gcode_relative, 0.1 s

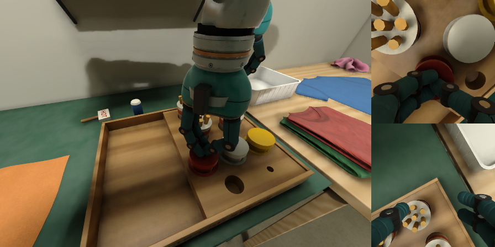R 489 -269 157, 31 -15 -94, -43 -90 0, 59, tips 0 -38 146, 12 38 147, -12 38 146. L 323 -117 81, 0 0 -100, -81 -59 -1, 0, tips 0 5 144, 12 -3 146, -12 -4 146. Base. Head -20 40. Camera 188 -29 271, 72 -26 -64, -34 -94 0

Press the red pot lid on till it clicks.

T1 G91 G1 X0.0 Y0.0 Z0.0 A0.0 B0.0 C0.0 S58.4
T2 G91 G1 X-0.7 Y0.3 Z-2.5 A0.0 B0.0 C0.0 S0.2
